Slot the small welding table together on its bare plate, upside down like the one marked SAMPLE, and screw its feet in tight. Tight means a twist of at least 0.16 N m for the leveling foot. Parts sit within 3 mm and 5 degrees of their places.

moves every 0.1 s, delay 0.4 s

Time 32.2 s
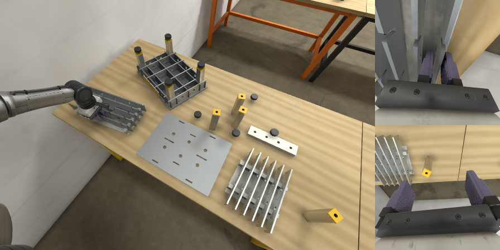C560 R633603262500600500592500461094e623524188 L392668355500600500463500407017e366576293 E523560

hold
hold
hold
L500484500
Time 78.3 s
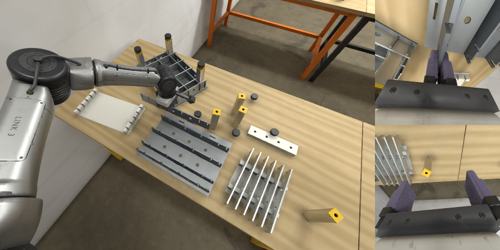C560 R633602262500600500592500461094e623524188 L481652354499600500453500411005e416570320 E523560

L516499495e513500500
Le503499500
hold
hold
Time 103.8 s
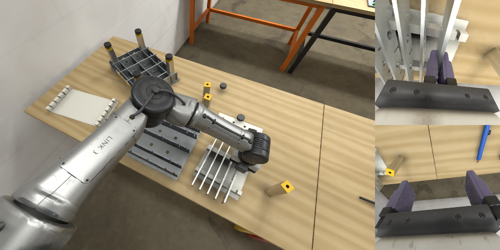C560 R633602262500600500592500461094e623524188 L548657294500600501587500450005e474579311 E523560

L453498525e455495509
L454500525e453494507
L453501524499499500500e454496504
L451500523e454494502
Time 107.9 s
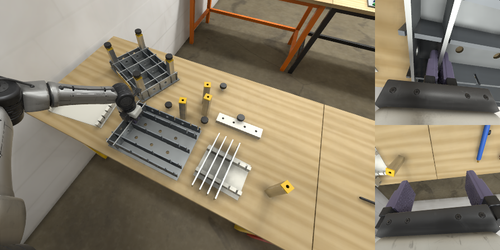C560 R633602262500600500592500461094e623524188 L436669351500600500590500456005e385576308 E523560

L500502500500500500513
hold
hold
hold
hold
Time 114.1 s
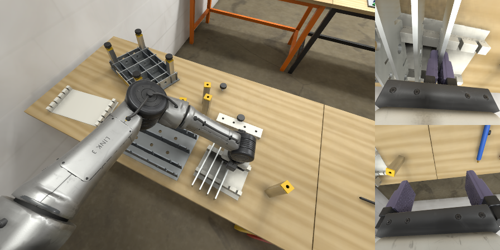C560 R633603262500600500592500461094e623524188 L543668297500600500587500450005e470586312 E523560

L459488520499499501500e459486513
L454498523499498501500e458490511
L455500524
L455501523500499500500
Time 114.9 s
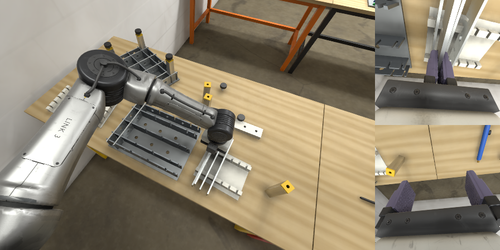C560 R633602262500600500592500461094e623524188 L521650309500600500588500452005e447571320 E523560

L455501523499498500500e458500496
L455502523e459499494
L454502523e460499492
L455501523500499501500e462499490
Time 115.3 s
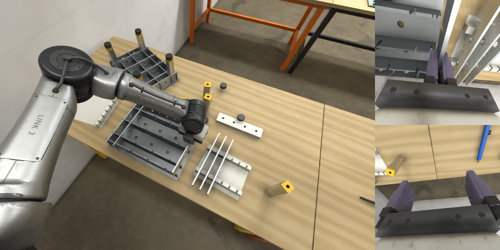C560 R633602262500600500592500461094e623524188 L501651318500600501588500453005e427569321 E523560

L455501523e464499489
L455501524500499500500e466499488
L456501523500498500500e468499487
L463500519e475500489
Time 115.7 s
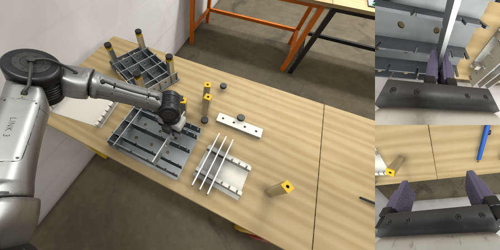C560 R633603262500600500592500461094e623524188 L481652328501600500589499454005e409569318 E523560

L472500514e483500492
L486499507e491500496
L496499503e498499499
Le501499501
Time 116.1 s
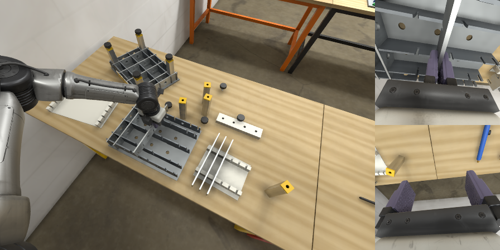C560 R633603262500600500592500461094e623524188 L462654338500600500590500456005e394570313 E523560

hold
hold
hold
L500502500
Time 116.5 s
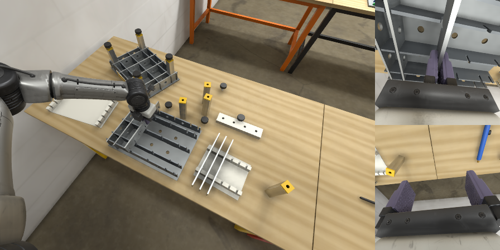C560 R633602262500600500592500461094e623524188 L454654342500600500590500456005e389569311 E523560

L500506500
L500508500
L500509500499500500500
L500512500
L500514500
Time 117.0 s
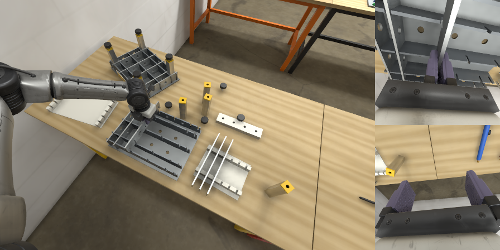C560 R633603262500600500592500461094e623524188 L455654342500600501590500456005e389570311 E523560

L500514500
L500513500
L500512500e505505502
L499512500e507505503
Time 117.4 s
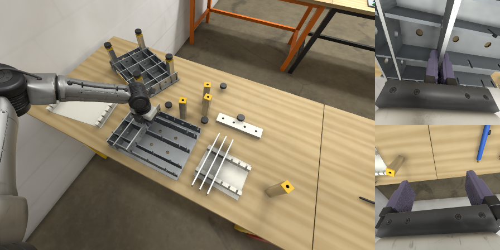C560 R633603262500600500592500461094e623524188 L455659342500600500590500456005e391572311 E523560

L500510500e505505502
L500508500e505505502
L499504500e502502501
Le500500500
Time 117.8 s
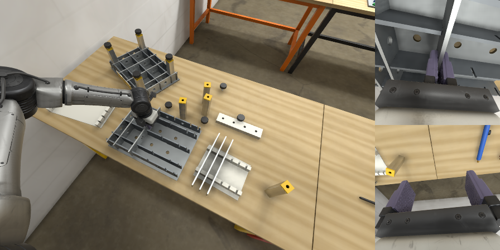C560 R633603262500600500592500461094e623524188 L455666342500600500590500456005e392575312 E523560

hold
hold
L500502500500500500514
L500502500500500500513
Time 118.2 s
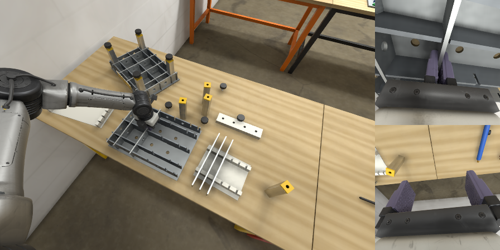C560 R633603262500600500592500461094e623524188 L455670342500600500590500456005e394577313 E523560

hold
hold
hold
hold
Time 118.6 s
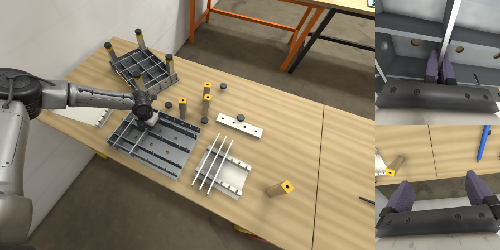C560 R633603262500600500592500461094e623524188 L455669342500600500590499456005e394577313 E523560

hold
hold
L500483500
L502466499
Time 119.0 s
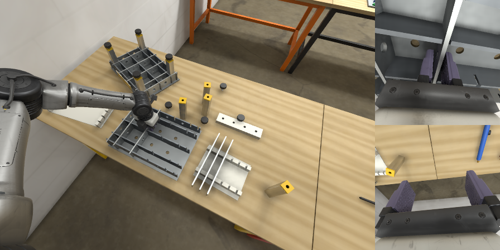C560 R633603262500600500592500461094e623524188 L455670342500600500590500456018e394577313 E523560

L510459496
L521464490e505482504
L535478482500501501500e519487509
L544492477e531495513
L548500476500501500500e536501514
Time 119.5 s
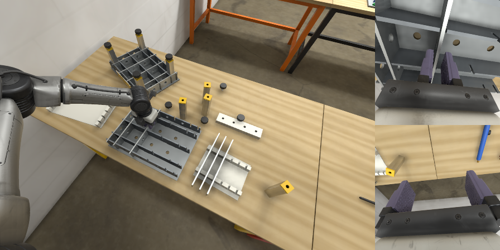C560 R633603262500600500592500461094e623524188 L455661342500600500590500456018e392574312 E523560

L549501476e539502513
L549500476499501500500e542502512
L549500476500502500500e544502510
L548500476
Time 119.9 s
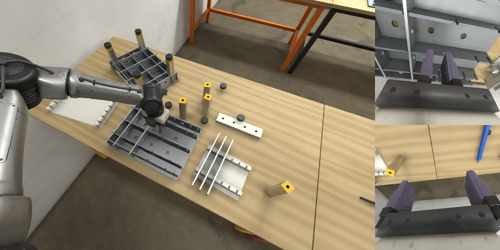C560 R633602262500600500592500461094e623524188 L471652334500600500590501455018e399568315 E523560

L547500475
L547500476499501499500
L548500476e548505500
L549500476500501500500e548501498
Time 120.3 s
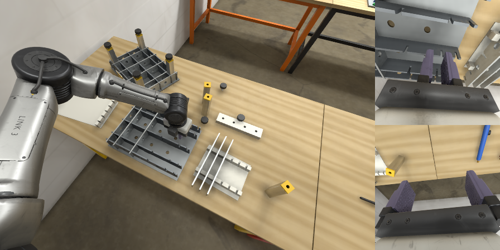C560 R633602262500600500592500461094e622524188 L489652325500600500589500454018e417569320 E523560

L548500476500502500500
L547500475
L546499476
L540501481500501500500
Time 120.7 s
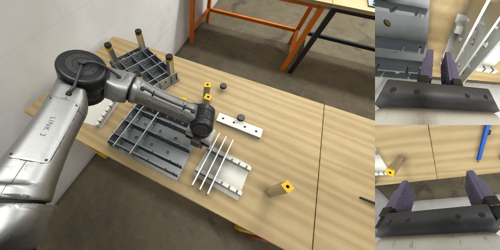C560 R633603262500600500592500461094e623524188 L513653313500600500588500453018e436572321 E523560

L529500486e528500491
L515500492e517499494
hold
hold
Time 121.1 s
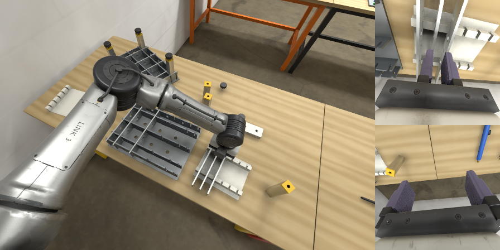C560 R633601262500600500592500461094e622523187 L533652303500600500587500451018e457574318 E523560

hold
hold
hold
L495511503
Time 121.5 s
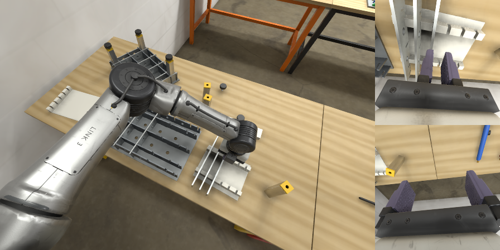C560 R633603262500600500592500461094e623524188 L538653300499600500587500451018e465576315 E523560

L491523505
L492527504
L497523501
L500518500
L500514500
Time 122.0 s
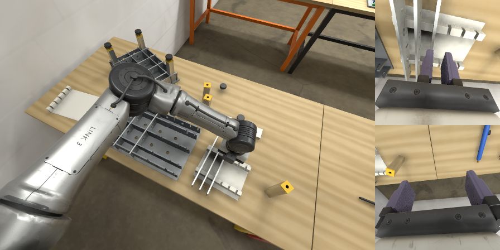C560 R633603262500600500592500461094e623524188 L538655300500600500587500451018e464577316 E523560

L500510500
L500507500
hold
L500501500
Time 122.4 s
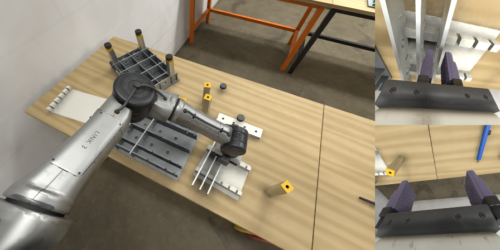C560 R633603262500600500592500461094e623524188 L536665301500600500587500451018e464583315 E523560

L500500500500500500482
hold
hold
hold
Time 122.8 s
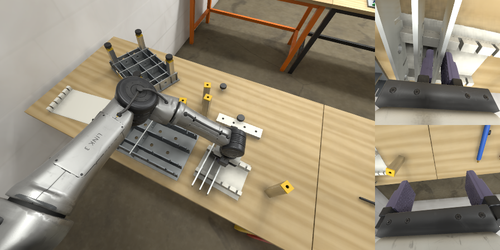C560 R633603262500600500592500461094e623524188 L536668301500600500587500451018e464586315 E523560

hold
hold
hold
hold
L500483500e499486503
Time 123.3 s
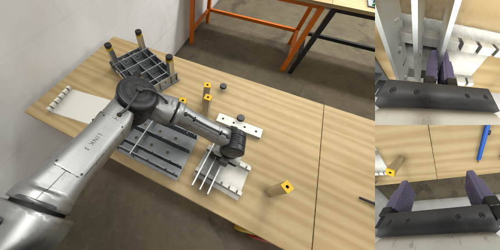C560 R633603262500600500592500461094e623524188 L536668301500600500587500451005e464586315 E523560

L499466501e494474506
L492455506
L482457510500500500500
L468473517500499500500
L457491522e456488510
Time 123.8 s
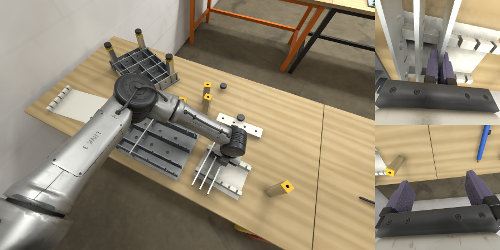C560 R633602262500600500592500461094e623524188 L536663301500600500587500451005e464583315 E523560

L451501524500498500500e452494508
L451502524e454497505
L452502525499498501500e453496503
L452502525e455496500
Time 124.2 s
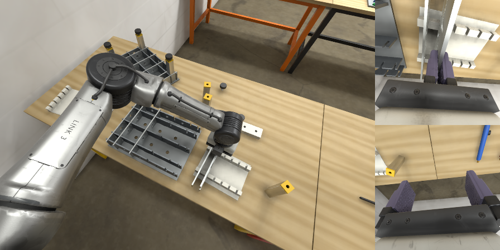C560 R633602262500600500592500461094e622524188 L526650307500600500587500451005e454572319 E523560

L452503525500498500500e454497498
L452503525e455498495
L452503525e457500493
L453502524499499501500e460499492
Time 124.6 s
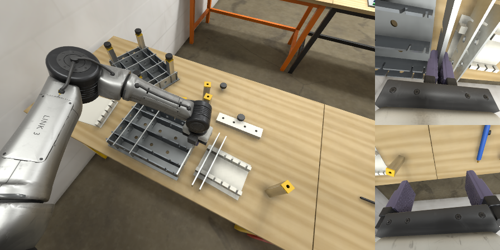C560 R633602262500600500592500461094e622523188 L505651317500600500589500453005e433570321 E523560

L461502520500498501500e468499492
L471501515500498500500e476499494
L485500508
hold
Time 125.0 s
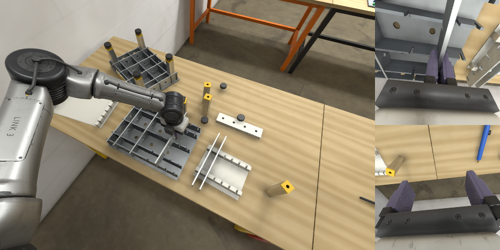C560 R633602262500600500592500461094e623524188 L484653328501600500589500455005e413570319 E523560

hold
hold
L500498500
hold
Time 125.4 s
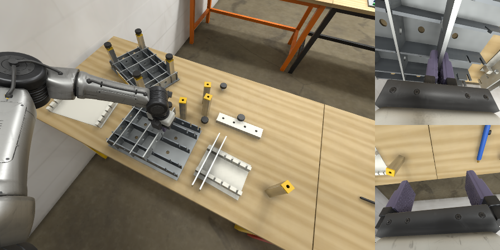C560 R633602262500600500592500461094e623524188 L473654333501600500590500456005e403569316 E523560

hold
hold
L500502501
L500506501
L500509500
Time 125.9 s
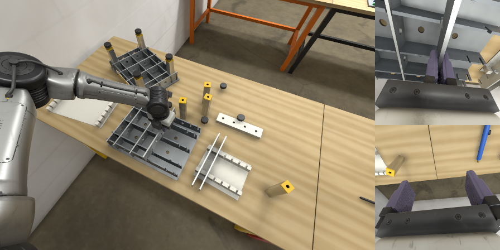C560 R633602262500600500592500461094e623524188 L473654333500600500590500456005e403569317 E523560

L500510500
L500512500
L500514500
L500514500
L500513500
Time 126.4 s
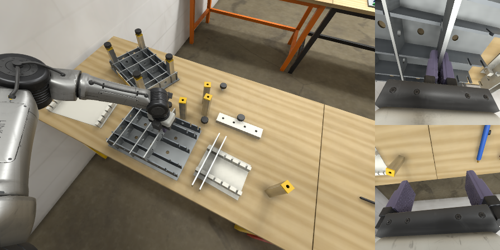C560 R633602262500600500592500461094e623524188 L474656333500600500590500456005e403571317 E523560

L500512500
L500512501
L500510501
L500508501e504502501
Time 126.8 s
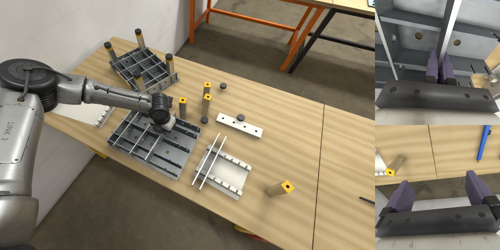C560 R633602262500600500592500461094e623524188 L474662333500600500590500456005e405575317 E523560

L500504501
hold
hold
L500502500500500500514
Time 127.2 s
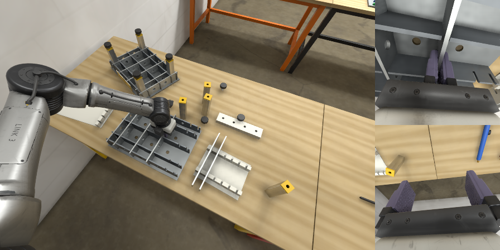C560 R633602262500600500592500461094e623524188 L473668333500600500590500456005e406578317 E523560

L500502500500500500513
hold
hold
hold
hold
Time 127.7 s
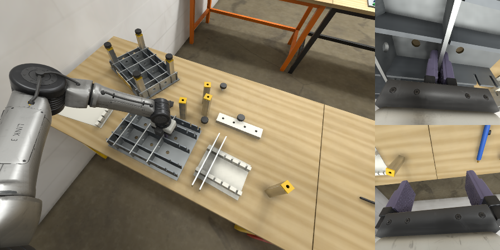C560 R633602262500600500592500461094e623524188 L474669333500600500590500456005e407578317 E523560

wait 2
L500484500
L501469499
L509462496
L519465491500501500500e507480503
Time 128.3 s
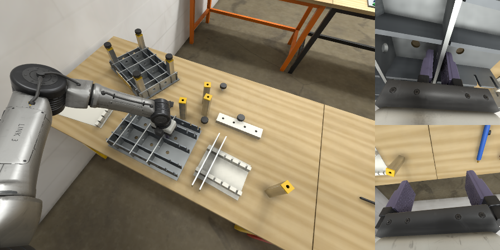C560 R633602262500600500592500461094e623524188 L474670333500600500590500456018e407578317 E523560

L532477484e522486507
L540492480500501500500
L544499477500502500500
L545499477
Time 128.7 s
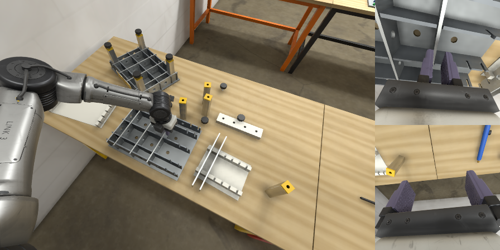C560 R633603262500600500592500461094e623524188 L476657332500600500590500456018e405573317 E523560

L545500478500501500500e545502505
Re500499500 L545500478500501500500
L544499478500502500500
L544499478
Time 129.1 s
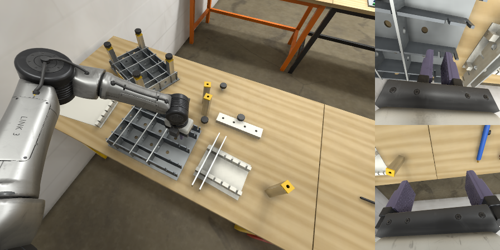C560 R633602262500600500592500461094e622524188 L493653323500600500589500454018e417570320 E523560

L544501477500502500500
L543500477
L536499482
L527499487500501499500
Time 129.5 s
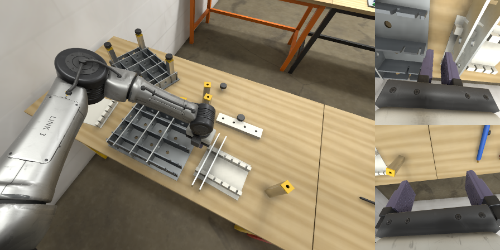C560 R633602262500600500592500461094e622524188 L512653314500600501588500452018e437571321 E523560

L514500493
hold
hold
hold
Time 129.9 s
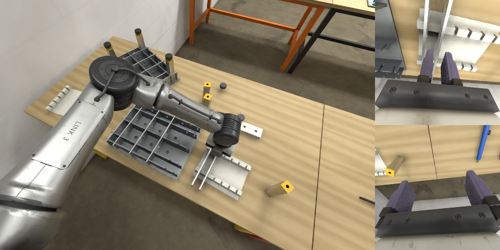C560 R633602262500600500592500461094e622524188 L529653305500600501587500451018e454574319 E523560

hold
L495511503
L490523506e497511500
L492527504e500512499
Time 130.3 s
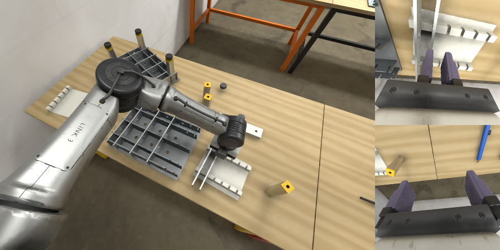C560 R633602262500600500592500461094e622524188 L531653304500600500587500450018e457575318 E523560

L497523501
L501518500
L500513500
L500510500
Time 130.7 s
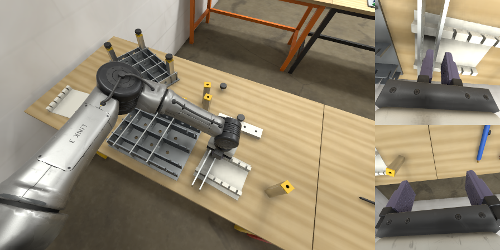C560 R633603262500600500592500461094e623524188 L529659305500600500587500451018e456578318 E523560

L500507500
L500504500
hold
hold
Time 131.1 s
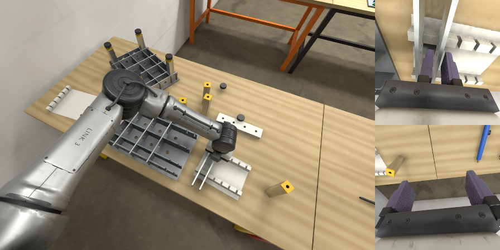C560 R633602262500600500592500461094e622524188 L529666305500600500587500450018e457582317 E523560

L500500500500500500482
hold
hold
hold
hold
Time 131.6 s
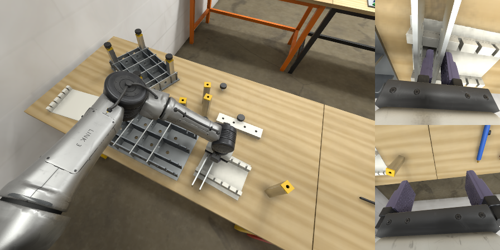C560 R633602262500600500592500461094e623524188 L529668305501600500587500450018e457584317 E523560

hold
hold
hold
L500484500
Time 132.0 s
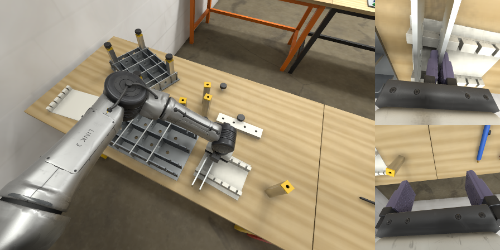C560 R633602262500600500592500461094e623524188 L529668305501600500587500450005e457584317 E523560

L499469501
L494459505
L486459508499499501500e483473506
L474473514499498501500e471477507
L463491519500498500500e464490506
L456502521500498500500e457498505
